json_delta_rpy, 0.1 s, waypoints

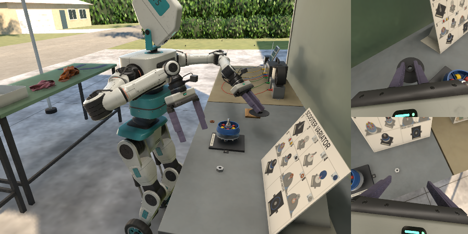R 449 -353 189, 41 -11 -91, -27 -96 0, 126. L 630 83 151, 73 -26 -63, -34 -94 0, 31. Base. Camera 781 -1136 625, -43 81 -40, 89 45 -3

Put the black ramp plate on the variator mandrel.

{"right": {"position": {"x": -0.6, "y": 0.3, "z": -0.1}, "rotation": {"roll": -0.2, "pitch": 0.1, "yaw": 0.4}}, "left": {"position": {"x": -34.7, "y": -39.4, "z": 12.7}, "rotation": {"roll": 0.0, "pitch": -0.1, "yaw": -3.3}, "grip": 0.00}}
